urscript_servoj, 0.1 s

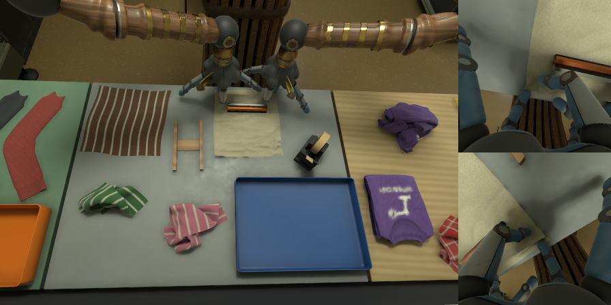R joints 36 71 -139 128 41 -69 -76, 332 -100 18, 1 0 -100, -99 -10 -1, 26, tips 0 -23 178, 146 0 157, 0 23 178, -146 0 158. L joints 43 64 -136 128 40 -76 -109, 327 98 18, 0 1 -100, 85 -53 0, 30, tips 0 25 178, 146 0 157, 0 -25 178, -146 0 157. Torso joints 479. Base. Camera 890 -125 800, -37 7 -93, 1 100 7
servoj([0.6327, 1.2328, -2.4238, 2.2283, 0.7166, -1.2015, -1.3225]) # right
rq_move(220) # right
set_thumb([0.000, -0.023, 0.178]) # right
set_index([0.146, 0.000, 0.157]) # right
set_middle([0.000, 0.023, 0.178]) # right
set_ring([-0.146, 0.000, 0.158]) # right
servoj([0.7420, 1.1222, -2.3795, 2.2293, 0.6967, -1.3244, -1.9045]) # left
rq_move(216) # left
set_thumb([0.000, 0.025, 0.178]) # left
set_index([0.146, 0.000, 0.157]) # left
set_middle([0.000, -0.025, 0.178]) # left
set_ring([-0.146, 0.000, 0.157]) # left
set_torso([0.479])
set_base([0.000, 0.000, 0.0000])

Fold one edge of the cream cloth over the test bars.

servoj([0.6323, 1.2321, -2.4241, 2.2254, 0.7166, -1.2003, -1.3233]) # right
rq_move(225) # right
set_thumb([0.000, -0.020, 0.179]) # right
set_middle([0.000, 0.020, 0.179]) # right
set_ring([-0.146, 0.000, 0.157]) # right
servoj([0.7399, 1.1217, -2.3783, 2.2253, 0.6994, -1.3226, -1.9072]) # left
rq_move(220) # left
set_thumb([0.000, 0.022, 0.179]) # left
set_middle([0.000, -0.022, 0.179]) # left
set_base([0.000, 0.000, -0.0002])
